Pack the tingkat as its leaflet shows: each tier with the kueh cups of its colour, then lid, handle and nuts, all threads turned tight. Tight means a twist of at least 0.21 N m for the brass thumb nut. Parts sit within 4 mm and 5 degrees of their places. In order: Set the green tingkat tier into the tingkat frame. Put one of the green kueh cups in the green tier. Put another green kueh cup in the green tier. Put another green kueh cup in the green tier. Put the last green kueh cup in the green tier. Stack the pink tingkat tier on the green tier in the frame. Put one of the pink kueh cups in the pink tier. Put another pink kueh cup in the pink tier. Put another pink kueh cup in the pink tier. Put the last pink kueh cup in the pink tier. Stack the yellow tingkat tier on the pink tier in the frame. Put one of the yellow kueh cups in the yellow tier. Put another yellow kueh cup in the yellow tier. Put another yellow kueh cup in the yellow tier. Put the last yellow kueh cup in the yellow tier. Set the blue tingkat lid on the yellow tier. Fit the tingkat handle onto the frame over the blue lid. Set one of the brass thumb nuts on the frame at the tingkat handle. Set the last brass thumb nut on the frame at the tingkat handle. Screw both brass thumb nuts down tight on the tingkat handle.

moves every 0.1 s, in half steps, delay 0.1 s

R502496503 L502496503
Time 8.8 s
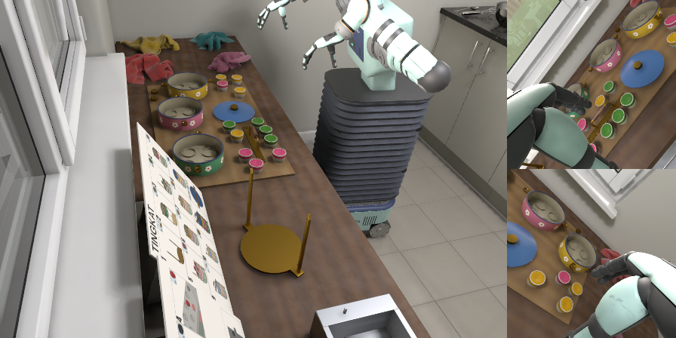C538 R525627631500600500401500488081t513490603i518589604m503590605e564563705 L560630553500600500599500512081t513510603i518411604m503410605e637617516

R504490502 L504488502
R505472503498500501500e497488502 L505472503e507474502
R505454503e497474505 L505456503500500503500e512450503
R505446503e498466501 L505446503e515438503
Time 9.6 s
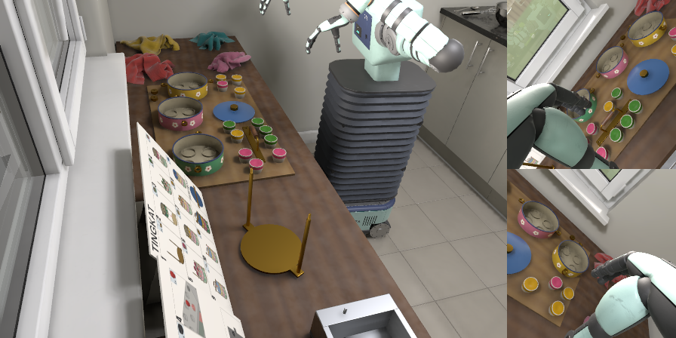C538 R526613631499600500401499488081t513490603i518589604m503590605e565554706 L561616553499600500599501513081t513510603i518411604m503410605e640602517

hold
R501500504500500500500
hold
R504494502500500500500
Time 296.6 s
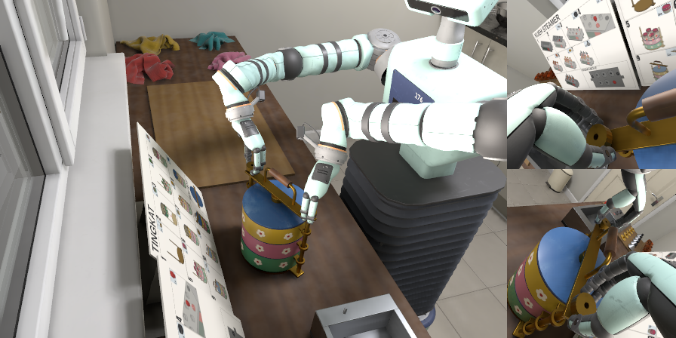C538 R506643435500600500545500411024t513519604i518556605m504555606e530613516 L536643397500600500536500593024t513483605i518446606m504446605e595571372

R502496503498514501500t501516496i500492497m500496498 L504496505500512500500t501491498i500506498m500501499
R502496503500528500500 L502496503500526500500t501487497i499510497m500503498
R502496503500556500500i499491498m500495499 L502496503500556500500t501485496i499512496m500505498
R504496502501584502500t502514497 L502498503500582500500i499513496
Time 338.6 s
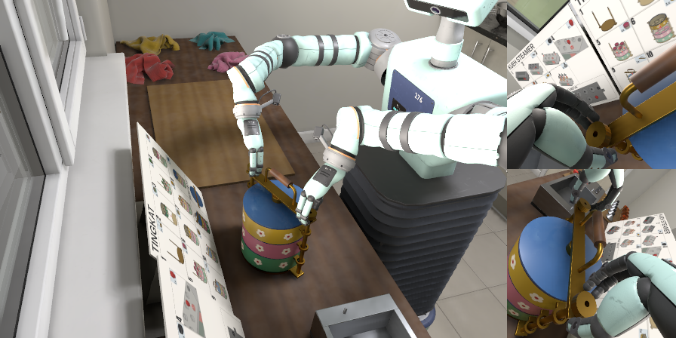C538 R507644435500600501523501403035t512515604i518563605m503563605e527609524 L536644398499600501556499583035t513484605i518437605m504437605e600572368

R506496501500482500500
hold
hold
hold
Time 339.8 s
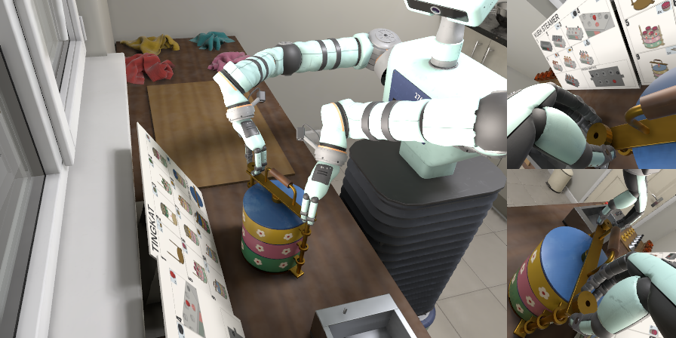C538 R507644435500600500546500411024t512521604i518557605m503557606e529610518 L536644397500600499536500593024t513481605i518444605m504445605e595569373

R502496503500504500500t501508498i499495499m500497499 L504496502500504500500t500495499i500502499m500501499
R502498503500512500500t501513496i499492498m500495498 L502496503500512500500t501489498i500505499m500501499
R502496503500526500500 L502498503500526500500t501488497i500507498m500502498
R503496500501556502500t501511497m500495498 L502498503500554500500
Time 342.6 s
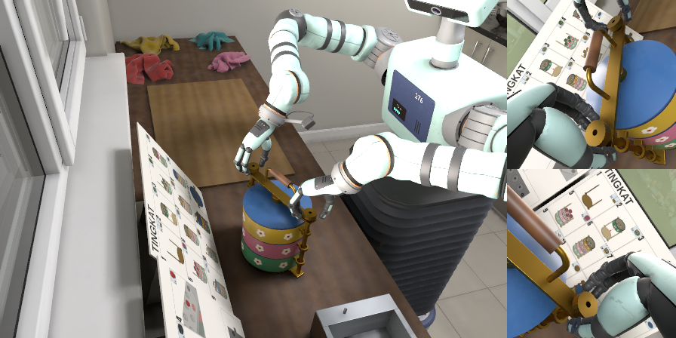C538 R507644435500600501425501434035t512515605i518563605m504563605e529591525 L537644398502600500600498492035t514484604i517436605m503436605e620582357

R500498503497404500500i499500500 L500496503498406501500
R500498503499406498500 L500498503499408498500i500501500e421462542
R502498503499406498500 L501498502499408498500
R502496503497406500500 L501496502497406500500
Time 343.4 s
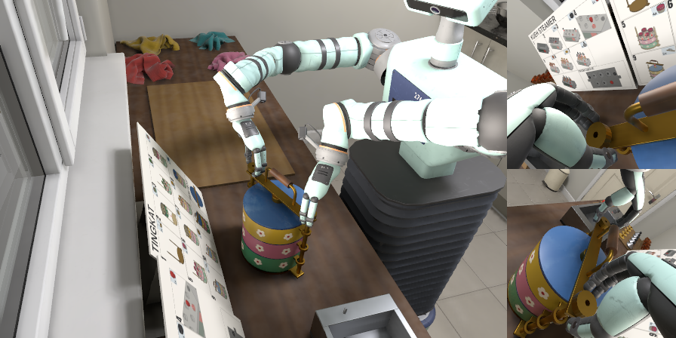C538 R506644436501600500545499411035t513515604i517563605m504563605e529610518 L536644398500600501537499593035t513484604i517437605m503437605e595569373

R504496502500500500500
hold
hold
R502496503501502502500t500503500i500498500m500497500 Lt499497500i500503500m500503500
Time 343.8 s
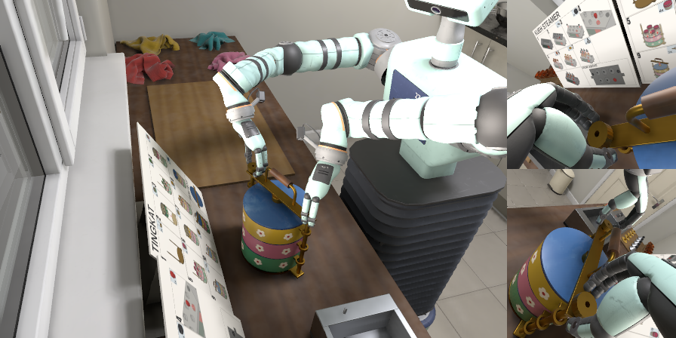C538 R507644435500600500547500412035t513515604i517563605m504563605e529610518 L537644398501600500535500594035t513485604i517437605m503437605e595568374

Rt500505500i500496500m500495500 L500498500500502500500t499495500i500505500m500506500
Rt500505500m500495500 L500498500t500495500i500505500
R504496502500502500500t500505500i500496500m500495500 Lt500496500i500505500m500506500
Rt500504500i500496500m500495500 L502498503500502500500t500501500i500505500m500506500
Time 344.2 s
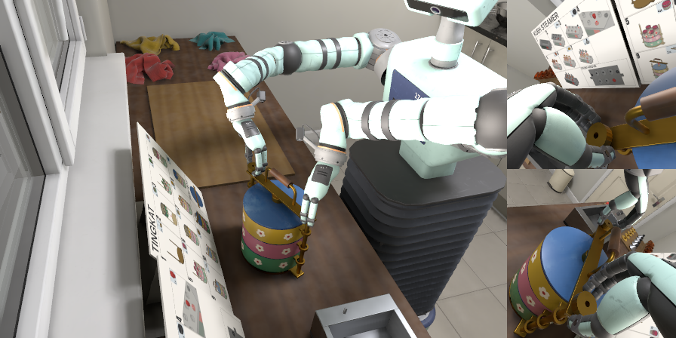C538 R507644435500600500546500411028t513519605i517560605m504559605e529610518 L536644397501600500536499593027t512481605i517441605m503442606e595568374

Rt500499500i500496500m500495500 Li500505500m500506500
Rt500499500i500496501m500500499 L501496502t500499500i500501500m500501500
R502496503500504500500t500506499i500499500m500498499 L501496502500504500500t501493499i500504499m500502499
R501496504500514500500t501513497i500497498m500497498 L501496504498512501500t501487498i500507498m501503498
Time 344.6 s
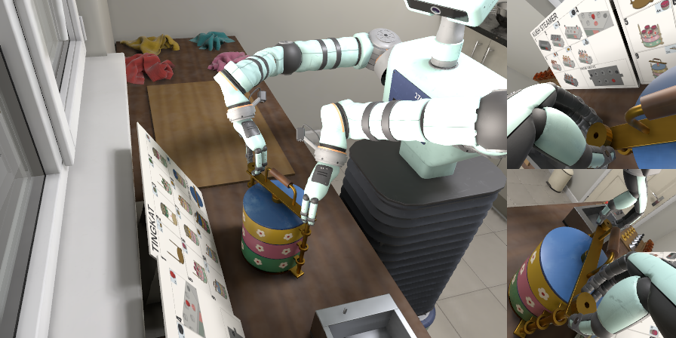C538 R507644435500600500545500411024t513519605i517556606m504556606e529610518 L536644397501600500536499593024t512482605i518445606m503446606e595569373

R501498504500528500500i500497498 L501496504498526501500t501485496i500509497m501504498
R501498502500554500500t501510498i500496499m500496499 L502498503500554500500
R503496500500580500500i500495499e490468551 L502498503503580500500t501485496i500510497m500506498
R503496500498592501500 L502496503503590500500
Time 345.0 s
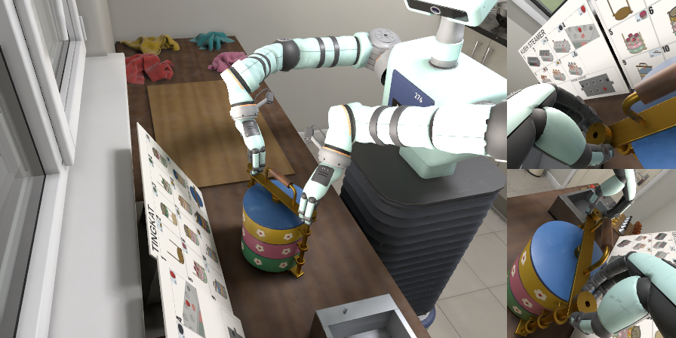C538 R507644435500600501523501403022t513522604i518557605m504556605e527609524 L536644397501600500557500582021t512479604i518445605m504446605e599572368

R503498500498594501500t501511497i499494498 L501496502501592502500t502486497m500507498
R501498502500594500500t501513496i499494498m500495498 L502498503500592500500e564530468
R501498502500594500500t502514496i499494498 L504498502500592500500
R501496502500596500500 L504498502501592502500
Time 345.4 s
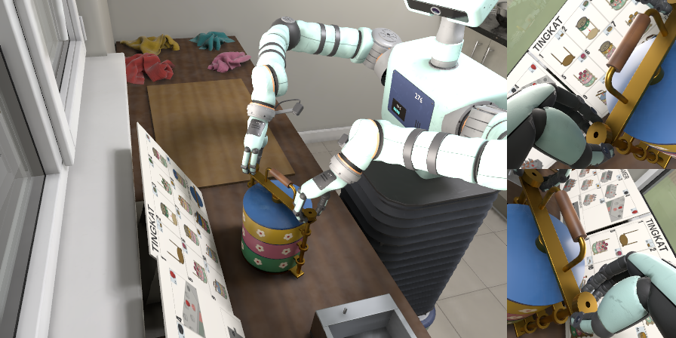C538 R507644435500600501454501411021t512522604i518556605m503556605e527595529 L536644397501600500596499527021t513479604i519445605m503446605e615580358

R501496502498596501500t502513497 L504498502501592502500
R501498502498596501500i500493498 L503498500502592499500
R501496502500590500500 L501496502502586499500
R501496502500556500500 L501496502503552500500t498488497i498512497
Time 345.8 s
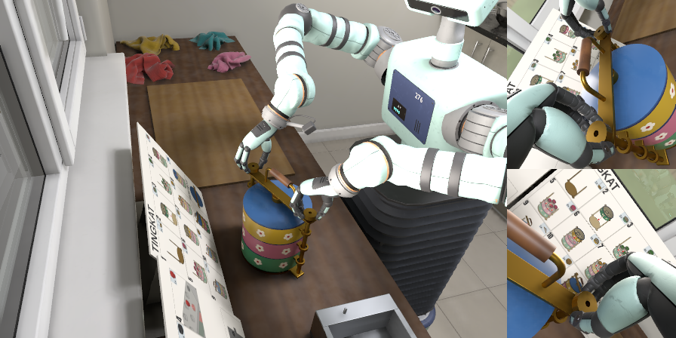C538 R507644435500600500407500464021t513523604i518556605m503556605e533583517 L536644397501600499591499458020t515478605i519444606m503446606e621584356

L502496503503518500500
hold
R502496503500500500500t500508498i499496499m501496499
Rt500506498i499497499m500497499 Lt498490497i500509497m500504498
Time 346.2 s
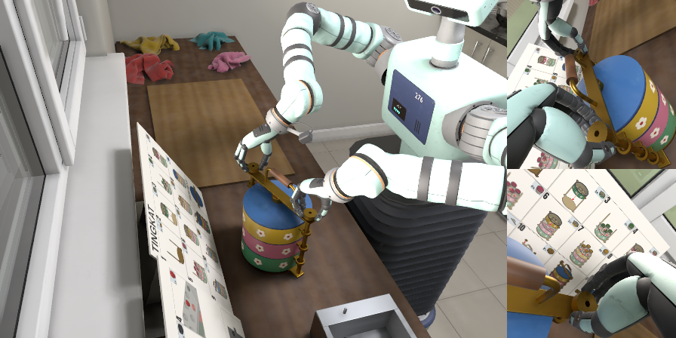C538 R507644435500600500401500488021t513522604i518556605m503556605e536581511 L536644397500600500578500438021t515478605i517444606m503447606e620586355

Rt500502500i500499500m500499500 L505496503t499497499i500503499m500501499
Rt500499500i501500500m499500500 L507496505499498498500t500501500i500499500m500499500
R502496503i500501500m500501500 Li500499500m500499500
R502498503500496500500t500499500i500502500m500502500 L504496505499496498500t500502500i500499500m500499500
R502498503498486501500t500498500i500503500m500503500 L504498505500488500500t500503500i500498500m500498500
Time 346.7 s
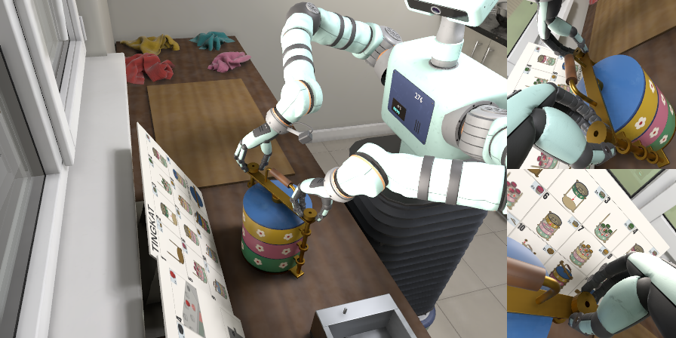C538 R507644435500600501401500488024t513520605i518557605m503557605e536581511 L537644397500600500579500438024t515480605i517442606m503444606e620586355

R502496503498474501500t500495500i500505500m500506500 L504498505500474500500t500506500i500495500m500494500
R501496504500446500500 L502496503499446498500t499505500i500494499m501491499e502482506
R501498504500418497500t500497500i500502500 L501496504499420498500t499502500i500497499m501493499
R502498506499406498500 L501496507500410500500m500498500
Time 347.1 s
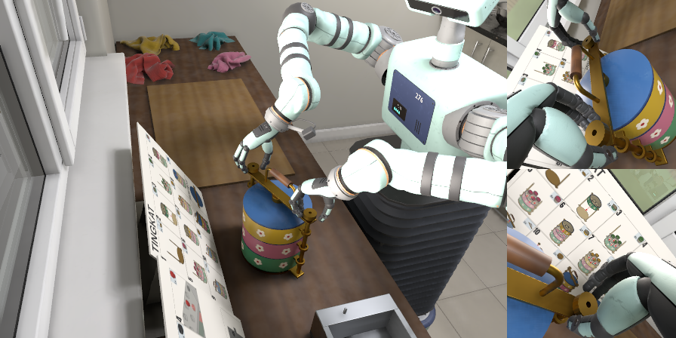C538 R507644435500600501406500465033t513517605i518562605m503562605e533583517 L537644397501600500591499458034t514484605i517437606m503439606e621584356

R502498506497404500500 L499496506500408500500t499500500m500501500
R501498504500404500500 L500496503498406501500
R500496503500406500500 L500498500498406501500
R500496503497406500500 L500498500498406501500e424464539
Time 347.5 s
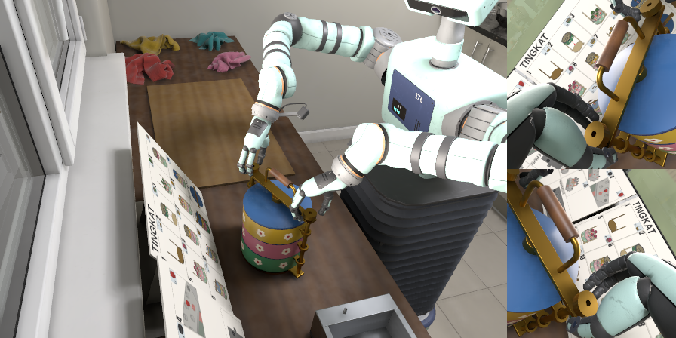C538 R507644435500600501453501412035t513516604i518563605m503563605e527595529 L537644398501600500597499526036t513485605i517436605m503437605e615580359

R501498504499404498500 L501498502499406498500
R501498504500404500500 L502496503499408498500
R502498503498410501500i500501501 L502496503497414500500
R504498502497444500500 L504496502497446500500
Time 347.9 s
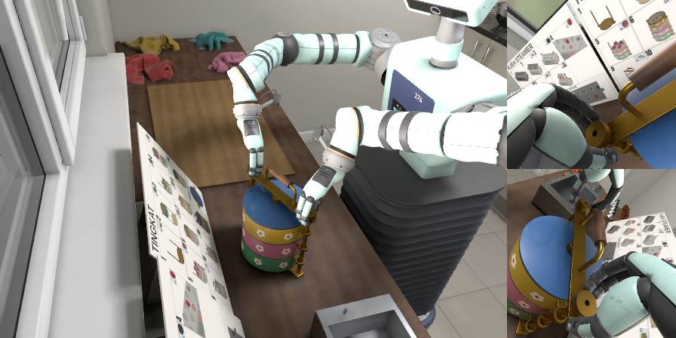C538 R507644436500600501523501403035t513516604i518562605m503563605e527607524 L536644398500600501557499582036t513485605i517436605m503437605e600572369

L504496502499480498500
hold
hold
R502496503
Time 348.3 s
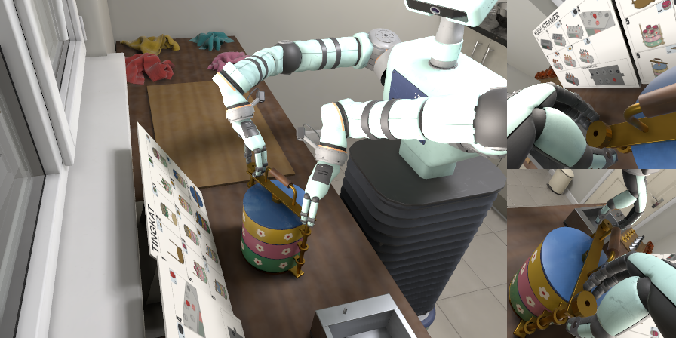C538 R507644435500600500546500411035t513516604i518564606m503563605e529609518 L537644398500600500535500594036t513485605i517436605m503437605e595568374

hold
Rt500505500i500494500m501495500 Lt500495500i500504500m500505500
R503496500501500502500 L500498500
Rt500505500i500493500m500495500 L499496498t500495500i500504500m500505500
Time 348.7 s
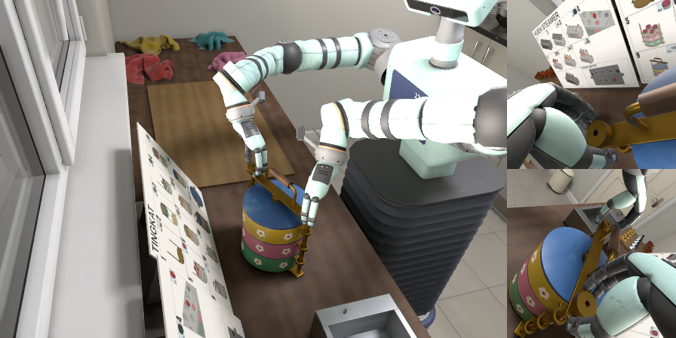C538 R507644436500600500546500411033t513516605i518562606m503562605e529609518 L537644398501600500535500594034t513484605i517437605m503438605e594568374

R504498502500502500500t500504500i500493500m500495500 L500496500501502502500t500495500i500504500m500505500
Rt500499500i500493500m500495500 Lt499500500i500504500m500505500
Ri500498499m500495500 Li500504500m500505500
R502498503500502500500t500503500i499495499m500499500 L501496502498502501500i500504500m500500499
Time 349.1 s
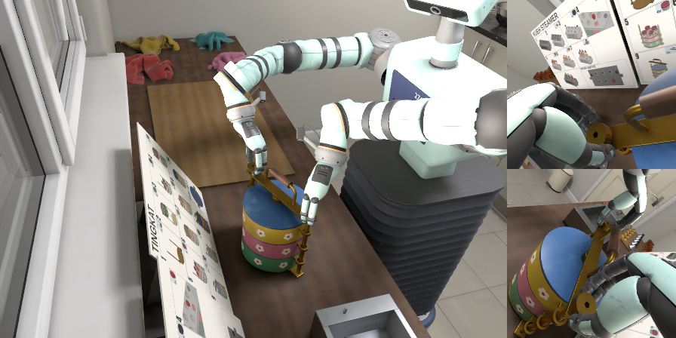C538 R507644435500600500545500411024t512519605i518555606m504556606e529609518 L536644397500600500536500593024t513480605i517443605m503444606e595569374

Rt501510498i499493498m500499499 Li500505500m500500499
R501496504498508501500t501516496i499490497m500498498 L501496504500508500500t500496499i500501500m500502499
R502496503498518501500t501516496i500489497m500496498 L502498503500518500500t500491498i500503499m500504499
R502496503500540500500 L502498503500540500500t500490498i500504498
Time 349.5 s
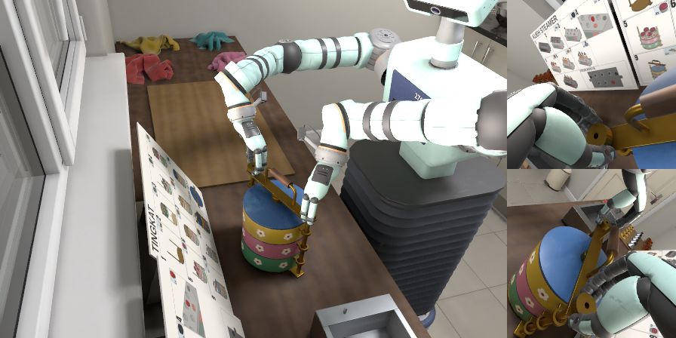C538 R507644435500600500543500410022t513520605i518554606m503555605e528609519 L536644397500600500539500592024t513481605i517445606m503445605e595569373

R501496502501572502500 L502498503500568500500t500490498i500505498m500504499
R501496502501592502500e493452546 L502496503500586500500i500506498
R501496502498598501500t503514496 L504496502500592500500t500489498m500505499
R501498502497598500500 L504498502500594500500t500488497i500507498e572532462
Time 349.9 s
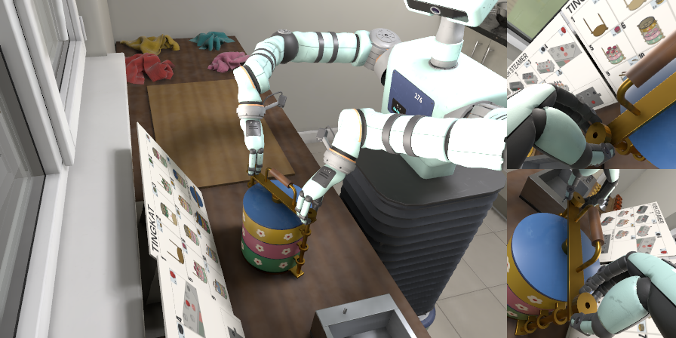C538 R507644435499600501495501400021t511521604i519554606m503556605e527603528 L536644398500600500576500565022t514479604i518445605m503445605e605576364

R501498502497596500500 L503498500501594502500t499487497i500509498m501506498
R502498503500598500500 L503498500503594500500
R501498502501598502500 L503498500500594500500
R501498502501600502500 L501498502501594502500
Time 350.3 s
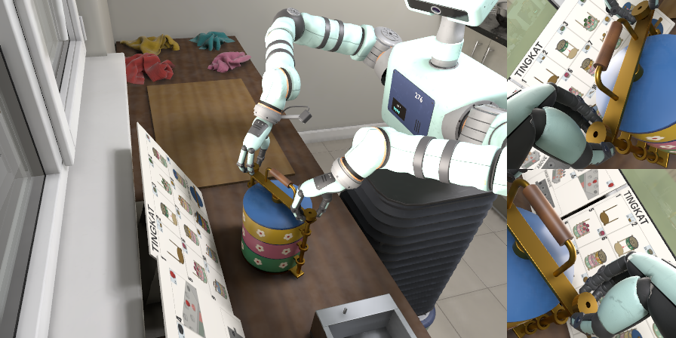C538 R507644435500600500429500430021t511522604i519554606m503556605e530588525 L536644398501600500600499499021t514479604i518445605m504445605e619582357

R502496503501600502500 L501498502503594500500
R502496503501576502500 L501496502503572500500
R502496503501536502500 L501496502501534502500
hold
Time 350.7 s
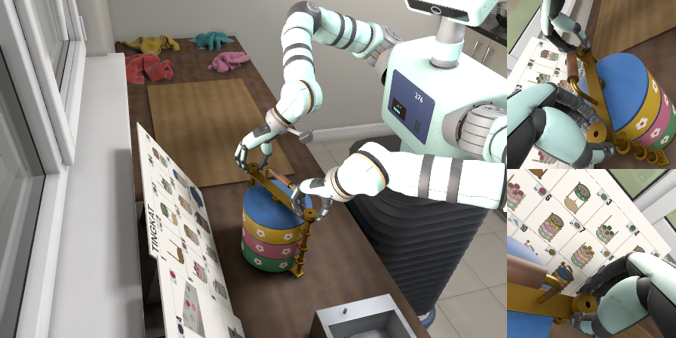C538 R506644435500600500400500491021t512522604i519554606m503556605e537580510 L536644398500600500579500439021t514478605i519445605m504445605e620585356

Rt504513497i498488496m500494498
L501496502502500499500
hold
hold
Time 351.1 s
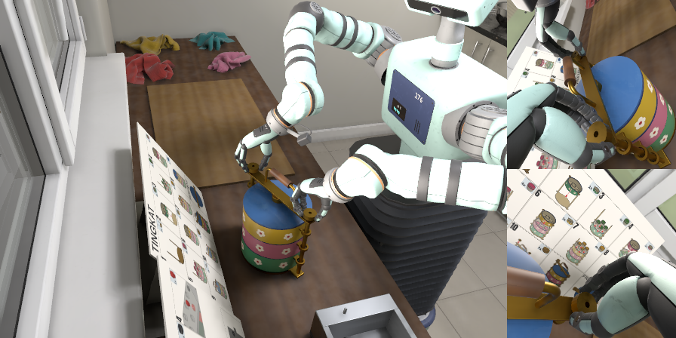C538 R506644435499600500400499495021t513522604i518554606m503556605e538580509 L536644398500600500576500435021t514479605i519445605m504445605e620586355

Rt501507498i500494498m500498499 Lt499494499i499505499m500503499
R505498503500498497500t499500500i501500500m500501500 L504496502499498498500t501500500i500501500m500501500
Rt500499500i500501500 Lt500501500i500499500m500499500
R504496502500496500500t500498500i500501500m500501500 L504496502500496497500t500502500i500499500m500499500
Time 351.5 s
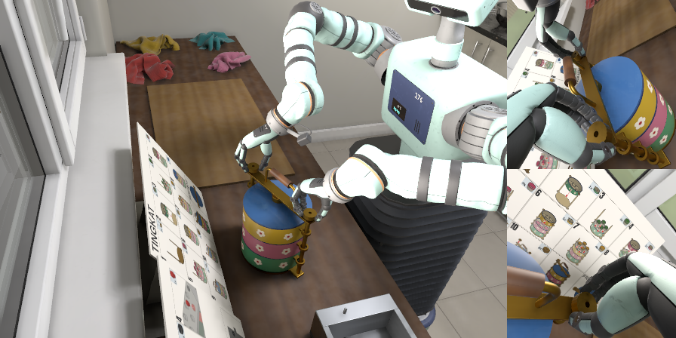C538 R506644435500600500400500494022t513521604i519556606m503556605e538580509 L536644398500600500576500435022t515479605i519444606m504444606e620586355

R504496502500488500500t500498500i499501500m500502500 L504496502502486499500t500502500i500498500m500498500
R504498502500474500500t500497500i500502500m500503500 L502498503500472500500t500503500i500498500m500498500
R504498502500442500500t500495500i499508499m500507500 L502498503499444498500t499505500i500494499m500494499
R502498503499414498500t500497500i499508499m500505500 L501496504499420498500t499503500i499494499m500494499
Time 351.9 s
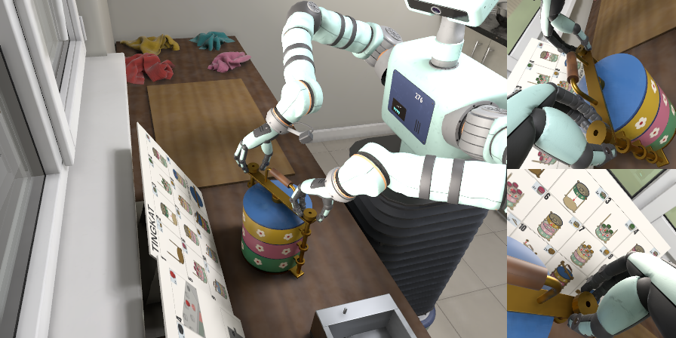C538 R507644435500600500401500484027t513519604i518558606m503559605e536581511 L537644397500600500583500444027t515481605i519441606m504442606e621585356

R502496506499404498500i500504499 L501496507500410500500t498502500m500496499
R501496507499402498500 L499496506498406501500i499499500m500499500e468474515
R501498504499402498500i500498500m501499500 L500496503498404501500i500501500
R500498503497400500500 L500496500498404501500
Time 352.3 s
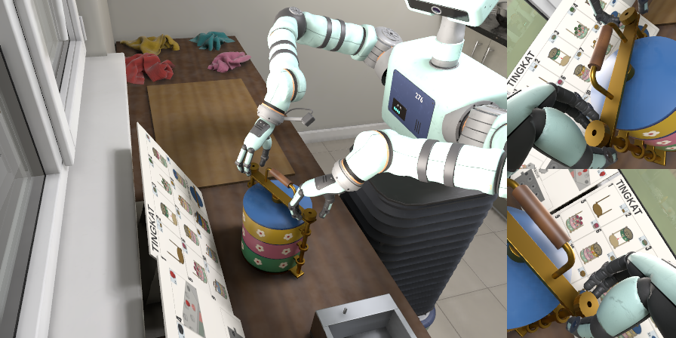C538 R508644435501600501434501425036t513516604i518564605m503564605e529590526 L537644398501600500600499506036t513484605i518435605m504436605e619581357

R500496503497400500500 L500498500498404501500i500501500
R500496503497402500500 L501498502499404498500
R501498504499402498500 L501496502499406498500
R502498503498408501500 L502496503497412500500
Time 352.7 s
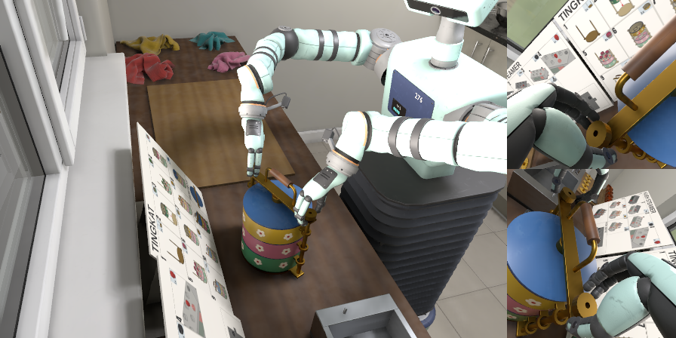C538 R507644435500600501504501400035t513516604i518563605m504563605e527605527 L536644397500600501570499571035t513485605i518437605m504437605e604574365

R504498502498442501500 L502496503497444500500
R505498503500478500500 L504496502
hold
hold
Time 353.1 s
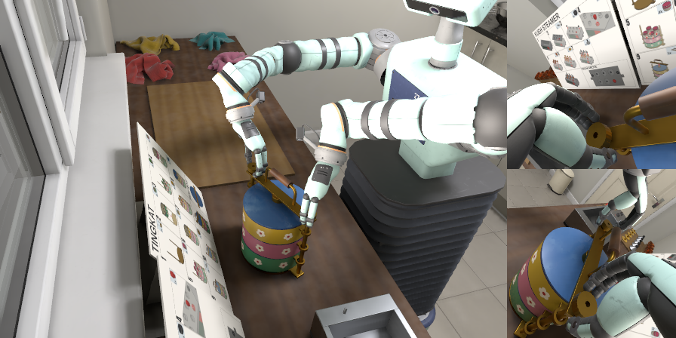C538 R507644435501600500547500412035t513516604i518563605m504563605e529609518 L536644397500600500535500594035t513485605i518437605m504437605e595568374

hold
hold
R498498501498502501500t500504500i500495500m500495500 L500498503t500494500i500504500m500505500
L498498501502500499500
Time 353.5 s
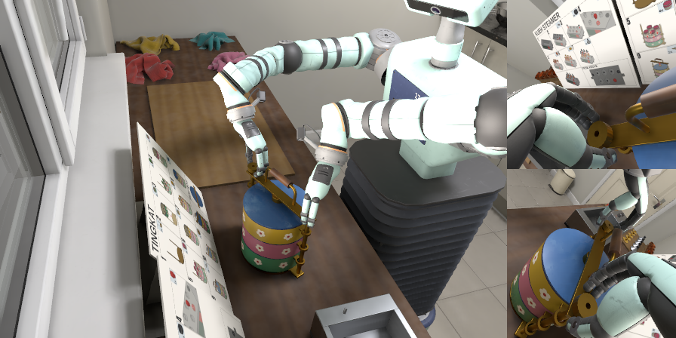C538 R507644435501600500547500412035t513516604i518563605m504563605e529609518 L536644397500600500535500594035t513485605i518437605m504437605e595568374

R501496502t500504500i500494500m500495500 Li500504500m500505500
R502496503501502502500t500504500i500494500m500495500 L502496503500502500500t500499500i500504500m500505500
Ri500494500m500495500 Li500504500m500505500
R502496503500502500500t500499500i500499500m500495500 L501496502500502500500i500504500m500505500
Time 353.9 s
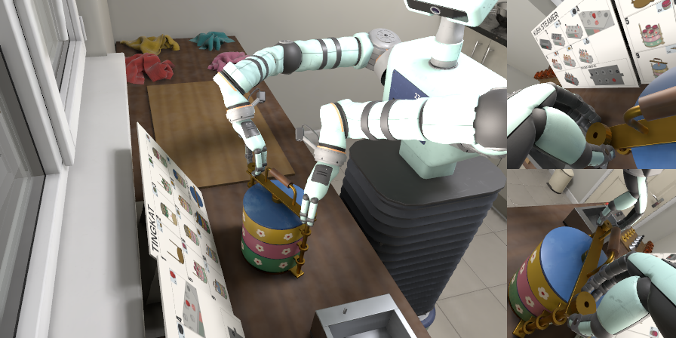C538 R507644435500600500546500411025t513520604i518557606m504557605e529609518 L536644397501600500536500593026t513480605i518441605m504443605e595568374

Rt500504499i500496499m500499499 Lt500498500i500500501m500501500
R502498503500504500500t501510498i500494498m500498499 L502498503500504500500t500493498i500502499m500501499
R502498503498512501500 L502498503500512500500t501487497i500505498m500502499
R502496503498526501500m500498499 L501496502500526500500t501485496i499508497m500504498
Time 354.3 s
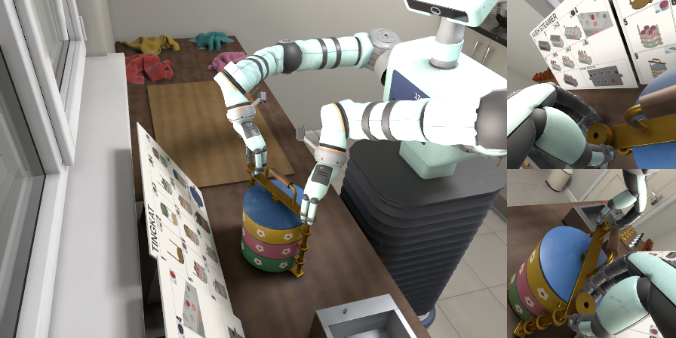C538 R507644435500600500544500410023t513520604i518555606m504555605e529609518 L536644397501600500537499593023t513480605i518443606m504445605e595569373

R501496502500558500500t501510498i499493498m500496499e491480543 L501496502501554502500e537522463
R501498502500586500500t501511498i499492498m500495498 L501496502501580502500t500488497i500506499
R501496502500596500500 L504496502501592502500t500486497i500507499m500504499
R503498500499598498500t502513497i499491497 L503496500501594502500
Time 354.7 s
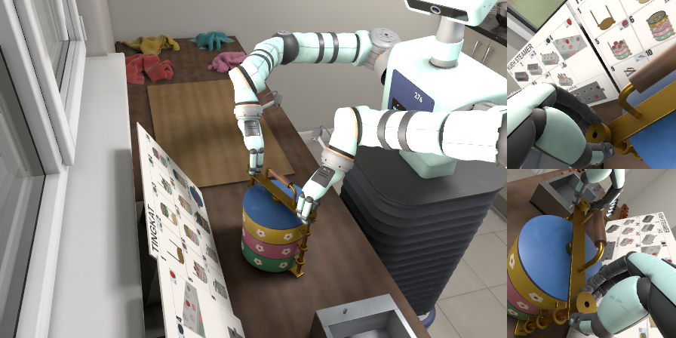C538 R507644435499600501504501400021t512521604i518555605m504555605e527604527 L536644398501600501570499572021t513478604i517444605m503445605e603573366

R501498502497598500500t503514496i499490497 L501496502501594502500i499508498
R501496502500598500500 L501498502501594502500m501505498
R501498502500598500500m500495498 L501498502501594502500
R501498502500598500500 L503496500501592502500
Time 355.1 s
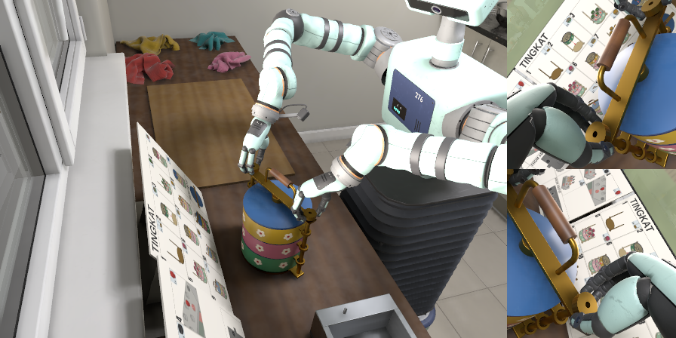C538 R507644435500600500435500424021t512522604i518555605m504555605e529589526 L536644398501600500600499508021t514478605i517444605m503445605e618581357

R501496502501600502500 L500496500501592502500
R501496502501594502500 L500496500501586502500
R501496502501558502500 L500496503502554503500
R501496502501520502500 Lt497488496
